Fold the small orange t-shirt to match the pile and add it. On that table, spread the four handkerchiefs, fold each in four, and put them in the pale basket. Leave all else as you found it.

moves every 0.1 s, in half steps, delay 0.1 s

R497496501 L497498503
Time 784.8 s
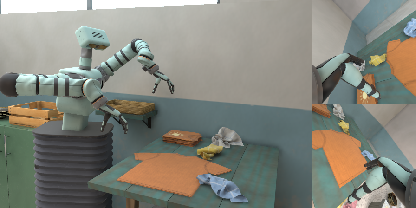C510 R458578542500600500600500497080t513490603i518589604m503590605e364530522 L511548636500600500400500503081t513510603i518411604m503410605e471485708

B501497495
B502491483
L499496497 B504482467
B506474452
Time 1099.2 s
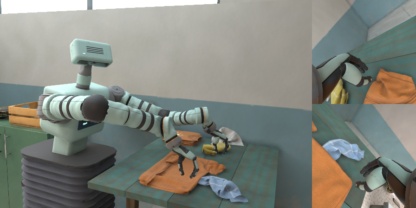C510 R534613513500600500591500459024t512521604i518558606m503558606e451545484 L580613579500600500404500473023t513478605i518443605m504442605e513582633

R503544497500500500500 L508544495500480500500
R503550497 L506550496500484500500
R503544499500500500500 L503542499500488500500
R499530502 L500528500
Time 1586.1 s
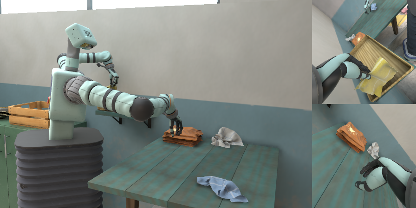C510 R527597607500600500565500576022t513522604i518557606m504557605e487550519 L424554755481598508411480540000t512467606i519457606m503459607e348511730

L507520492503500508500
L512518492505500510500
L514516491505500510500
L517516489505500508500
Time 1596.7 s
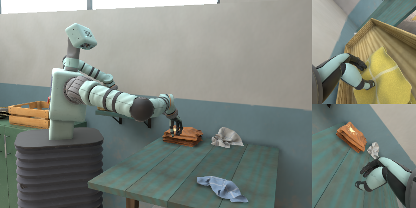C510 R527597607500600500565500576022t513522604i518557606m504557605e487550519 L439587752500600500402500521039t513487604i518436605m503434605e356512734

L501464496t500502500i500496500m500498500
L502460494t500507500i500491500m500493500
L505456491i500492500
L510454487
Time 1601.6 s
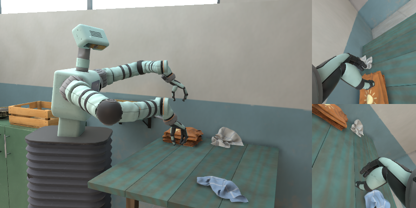C510 R527597563500600500591500542022t513522604i518557606m504557605e452550499 L538559646500600500400500498040t513487605i518435605m503435605e488518713

B517514429
B516513434
B514511441
B512510449
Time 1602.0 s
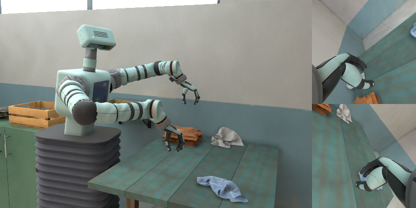C510 R520597543500600500598500522022t513522604i518557606m504557605e433550496 L548559622500600500402500519040t513487605i518435605m503435605e512518698

B510508458
B508506469
B505504480
hold
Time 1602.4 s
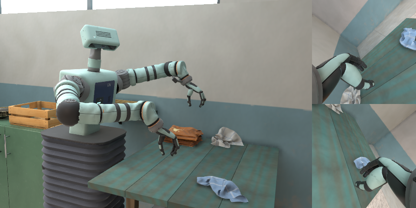C510 R514597532500600500599500510022t513522604i518557606m504557605e424550495 L552559607500600500405500530040t513487605i518435605m503435605e523518689

hold
hold
hold
hold
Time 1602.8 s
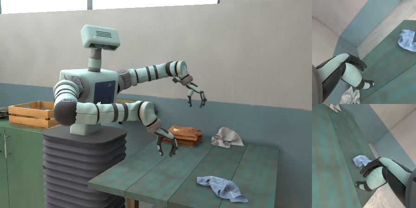C510 R513597531500600500600500509022t513522604i518557606m504557605e424550495 L551559606500600500405500531040t513487605i518435605m503435605e523518688

hold
hold
hold
L504502517
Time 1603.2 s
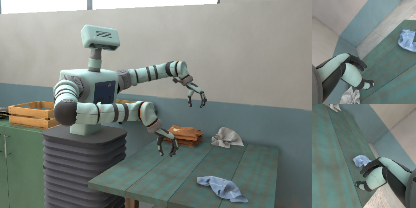C510 R514597531500600500600500509022t513522604i518557606m504557605e424550495 L552559606500600500405500531040t513487605i518435605m503435605e523518688

L515508534500498500500
L527514551500496500500
L535520563500496500500
L537524566500496500500
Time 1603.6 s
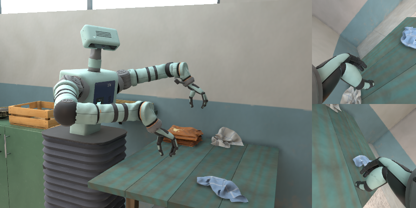C510 R513597531500600500600500509022t513522604i518557606m504557605e424550495 L556562614500600500404500529040t513487605i518435605m503435605e522521697

L537522564500496500500
L537522559500496500500
L538522558500494500500
L537524553
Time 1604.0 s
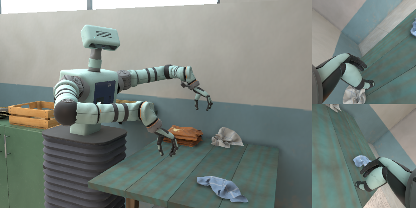C510 R513597531500600500600500509022t513522604i518557606m504557605e424550495 L565568628500600500403500526040t513487605i518435605m503435605e519525707

L537524549501496498500
L538524547499496497500
L540524546498496499500
L541524544500496500500
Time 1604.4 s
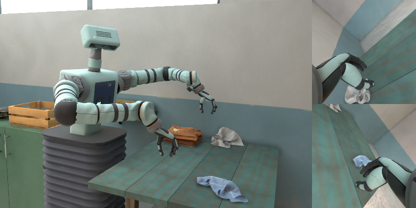C510 R513597531500600500600500509022t513522604i518557606m504557605e424550495 L574574639500600500403500523040t513487605i518435605m503435605e517528712

L542526542500496500500
L543526538501496498500
L544526536501496498500
L545526533501496498500
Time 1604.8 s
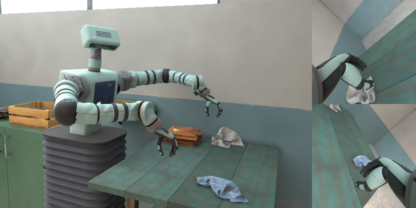C510 R513597531500600500600500509022t513522604i518557606m504557605e424550495 L584581648500600500402500520040t513487605i518435605m503435605e516532713

L546526531501496498500
L547526529500496500500
L546526526500496500500
L537520521
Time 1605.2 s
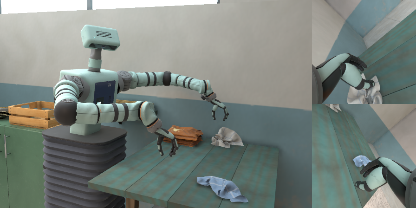C510 R513597531500600500600500509022t513522604i518557606m504557605e424550495 L595587655499600500402499517040t513487605i518435605m503435605e518536709

L525514512499498497500
L511506504
hold
hold
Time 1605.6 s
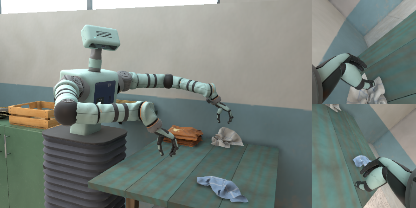C510 R514597531500600500600500509022t513522604i518557606m504557605e424550495 L600591657500600500401500516040t513487605i518435605m503435605e519538708

L502510505501494498500
L509526510501486496500
L515542512500480494500
L516552515500476494500
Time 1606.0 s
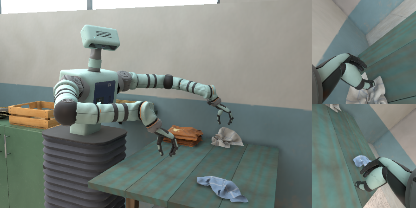C510 R513597531500600500600500509022t513522604i518557606m504557605e424550495 L602595658502600500400502509040t513487605i518435605m503435605e520541706

L516552515500472494500e508524475
L515548512501472492500
L512544509501476492500
L510540508500478494500
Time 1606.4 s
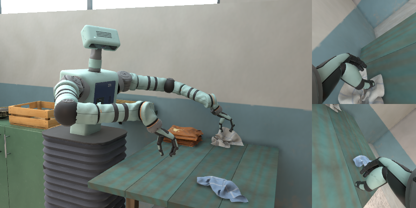C510 R514597531500600500600500509022t513522604i518557606m504557605e424550495 L606607661506600501401506489040t513487605i518435605m503435605e521547701

L508536507500486496500
L506534507501494498500
L505532504500496500500
L505528504
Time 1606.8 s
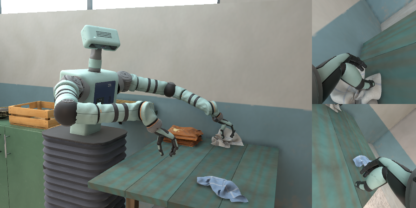C510 R513597531500600500600500509022t513522604i518557606m504557605e424550495 L609616663508600502402508480040t513487605i518435605m503435605e522552696

L501518503501498498500
L500510500501498498500
hold
hold
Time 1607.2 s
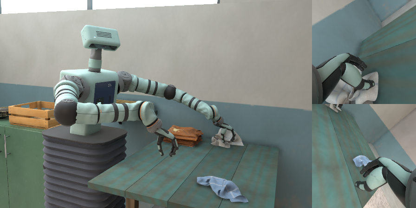C510 R513597531500600500600500509022t513522604i518557606m504557605e424550495 L610621663508600502403509478040t513487605i518435605m503435605e522555694

hold
L496502499
L496506499
L497510497
L497516497499500502500
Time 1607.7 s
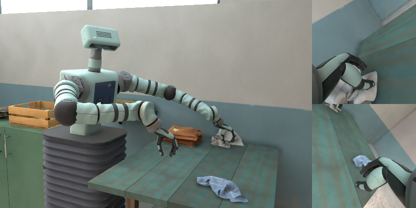C510 R513597531500600500600500509022t513522604i518557606m504557605e424550495 L610622663509600502403509478040t513487605i518435605m503435605e522556693

L497518497
L497516497
L497512497500500500500
L496506499
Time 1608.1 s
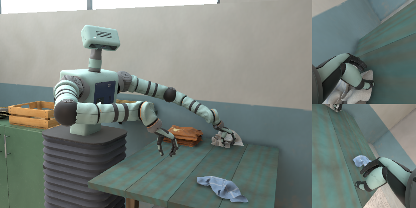C510 R513597531500600500600500509022t513522604i518557606m504557605e424550495 L610626662508600502403508478040t513487605i518435605m503435605e522558690

L496502499
hold
hold
hold
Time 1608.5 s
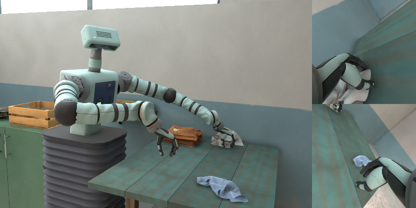C510 R513597531500600500600500509022t513522604i518557606m504557605e424550495 L610628662507600502403508478040t513487605i518435605m503435605e522559690

Lt500495500i500505500m500505500
hold
Lt500495500i500505500m500505500
Lt500495500i500505500m500505500
Lt500496500i500505500m500505500
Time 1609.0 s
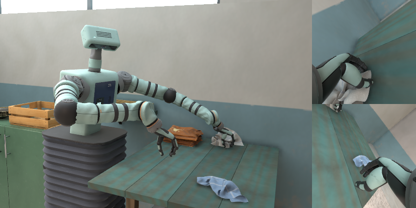C510 R513597531500600500600500509022t513522604i518557606m504557605e424550495 L610628662507600502403508478028t513481605i518441605m503441605e522559690

Lt500496500i500505500m500505500
Lt500495500i500505500m500505500
Lt500495500i500505500m500505500
Lt500495500i500505500m500505500
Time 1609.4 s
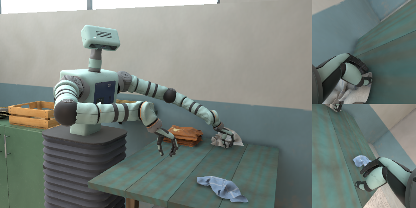C510 R513597531500600500600500509022t513522604i518557606m504557605e424550495 L610628662507600502403508478016t513476605i518447605m503447605e522559690

Lt500495500i500505500m500505500
Lt500495500i500505500m500505500
Lt500495500i500506500m500505500
Lt500495500i500506500m500505500
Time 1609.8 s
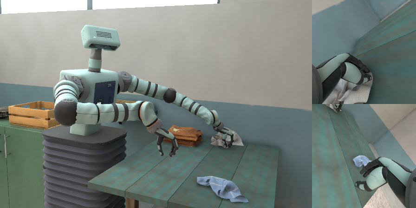C510 R513597531500600500600500509022t513522604i518557606m504557605e424550495 L610628662507600502403508478004t513470605i518453606m503453605e522559690

Lt500495500i500506499m500505500
Lt500494500i500507498m500505500
Lt500494500m500505500
Lt500492499m500505500
